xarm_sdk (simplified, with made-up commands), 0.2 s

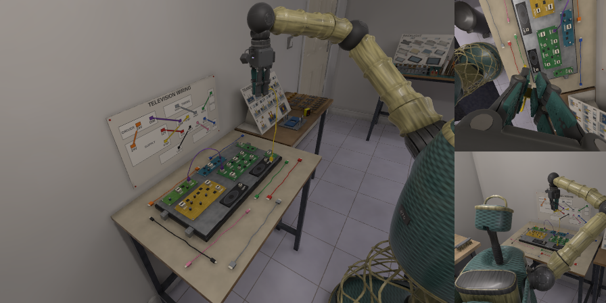R 648 -292 424, -1 0 -100, 54 -84 0, 13. Base. Camera 584 549 718, 20 -81 -55, -98 -20 -7
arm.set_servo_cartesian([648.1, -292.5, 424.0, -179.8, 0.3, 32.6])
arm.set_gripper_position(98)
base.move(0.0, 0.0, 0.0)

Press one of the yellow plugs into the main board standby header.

arm.set_servo_cartesian([629.4, -298.7, 412.6, -179.8, 0.3, 12.3])
arm.set_gripper_position(50)
